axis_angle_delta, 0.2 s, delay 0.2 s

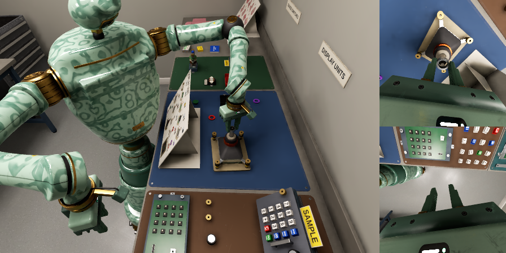R 517 -299 312, 0 0 -100, 88 -47 0, 30. L 455 275 180, 0 0 -100, -33 -94 0, 29. Base. Camera 837 -256 848, -55 44 -71, 66 75 -5

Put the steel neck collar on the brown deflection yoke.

left position: 0.0 0.0 -2.8; rotation: -0.19 0.13 -0.97 0.1; gripper: 2.4
base: 0.0 0.0 0.0
